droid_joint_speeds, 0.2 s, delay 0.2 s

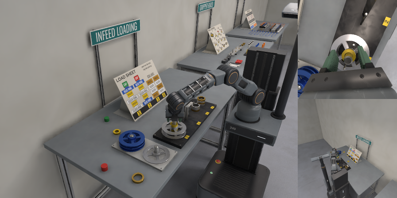R joints 26 47 60 -24 91 -53, 505 -303 109, -44 -25 -86, -50 86 1, 54. Torso joints 448. Base. Camera 1470 205 824, -72 -50 -48, -57 82 -1

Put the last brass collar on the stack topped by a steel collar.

[0.19, -0.66, 0.67, -0.05, -0.08, -0.16, 0.43, 0.000, 0.000, 0.000, 0.00]
